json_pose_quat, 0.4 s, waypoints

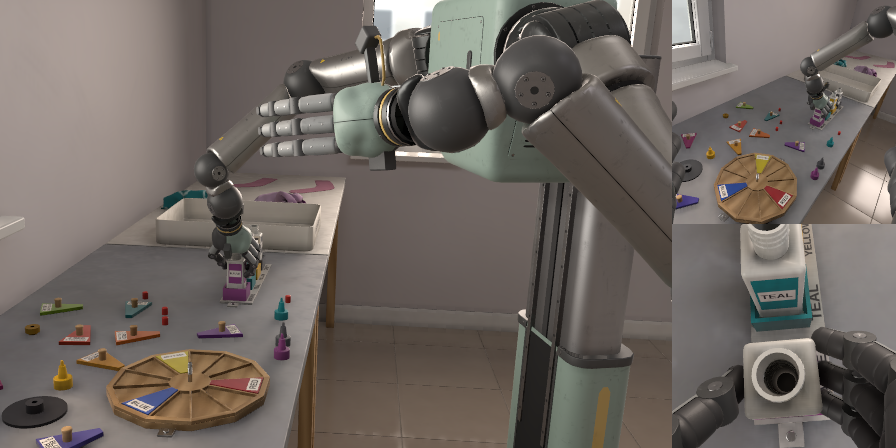R 439 -597 89, -15 -58 -80, -97 25 0, 37, tips 0 -29 145, 23 26 147, 0 26 146, -23 26 146. L 378 225 507, 33 -93 -16, -94 -34 4, 126, tips 0 76 145, 23 -74 147, 0 -74 147, -23 -74 147. Base. Camera 526 1053 585, -19 -95 -23, -98 19 4
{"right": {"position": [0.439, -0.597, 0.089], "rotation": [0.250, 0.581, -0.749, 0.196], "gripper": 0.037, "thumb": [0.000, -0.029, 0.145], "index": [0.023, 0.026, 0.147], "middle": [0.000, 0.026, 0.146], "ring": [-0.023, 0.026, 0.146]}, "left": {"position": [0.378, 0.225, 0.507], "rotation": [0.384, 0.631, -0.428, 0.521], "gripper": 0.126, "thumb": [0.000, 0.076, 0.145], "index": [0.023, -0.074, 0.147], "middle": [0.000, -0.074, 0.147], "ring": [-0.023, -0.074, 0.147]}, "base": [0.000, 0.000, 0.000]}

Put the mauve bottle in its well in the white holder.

{"right": {"position": [0.439, -0.596, 0.088], "rotation": [0.251, 0.579, -0.751, 0.194], "gripper": 0.040, "thumb": [0.000, -0.031, 0.145], "index": [0.023, 0.027, 0.147], "middle": [0.000, 0.028, 0.146], "ring": [-0.023, 0.028, 0.146]}, "left": {"position": [0.379, 0.225, 0.507]}}
